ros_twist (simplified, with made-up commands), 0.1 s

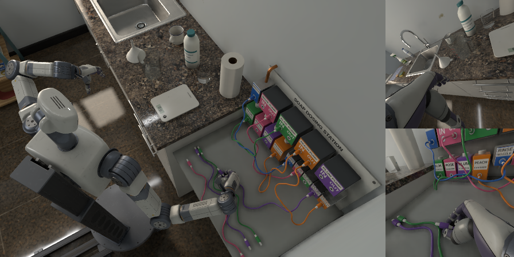R 349 -531 14, 32 64 -70, 90 -44 1, 4, tips 16 33 125, 16 60 126, 7 44 74, -10 41 66, -21 39 59. L 401 199 272, 0 0 -100, -100 0 0, 96, tips 15 12 123, 21 -106 124, 4 -106 125, -13 -107 122, -28 -104 102. Base. Camera -152 -688 1375, 42 26 -87, 47 -88 -4

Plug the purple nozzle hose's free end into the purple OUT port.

right_twist: {linear: {x: -0.007, y: 0.001, z: 0.040}, angular: {x: 0.00, y: 0.00, z: 0.00}}
right_gripper: {position: 0.000}
right_thumb: {thumb_x: 0.000, thumb_y: 0.000, thumb_z: 0.000}
right_index: {index_x: 0.003, index_y: -0.011, index_z: 0.001}
right_middle: {middle_x: 0.000, middle_y: 0.000, middle_z: 0.000}
right_ring: {ring_x: 0.000, ring_y: 0.000, ring_z: 0.000}
right_little: {little_x: 0.000, little_y: 0.000, little_z: 0.000}
left_twist: {linear: {x: 0.000, y: 0.000, z: 0.000}, angular: {x: 0.00, y: 0.00, z: 0.00}}
left_gripper: {position: 0.096}
left_thumb: {thumb_x: 0.000, thumb_y: 0.000, thumb_z: 0.000}
left_index: {index_x: 0.000, index_y: 0.000, index_z: 0.000}
left_middle: {middle_x: 0.000, middle_y: 0.000, middle_z: 0.000}
left_ring: {ring_x: 0.000, ring_y: 0.000, ring_z: 0.000}
left_little: {little_x: 0.000, little_y: 0.000, little_z: 0.000}
cmd_vel: {linear: {x: 0.000, y: 0.000}, angular: {z: 0.00}}
